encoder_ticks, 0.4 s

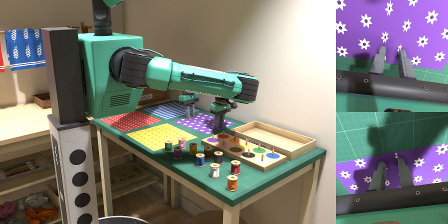R joints 76 25 -95 86 -98 73 -36, 609 -59 814, -2 12 -99, -99 -15 0, 23. L joints 74 39 -94 99 -102 70 -20, 578 146 814, 2 -14 -99, -99 -15 0, 24. Torso joints 631. Base. Camera -410 -1254 1395, 49 81 -31, 85 -52 -2
2914,2328,968,3031,933,2878,1634,23,2895,2488,977,3169,892,2849,1819,24,631,0,0,2048

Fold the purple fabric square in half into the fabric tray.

2912,2328,966,3029,931,2876,1634,13,2892,2488,976,3166,891,2846,1817,13,630,0,0,2048
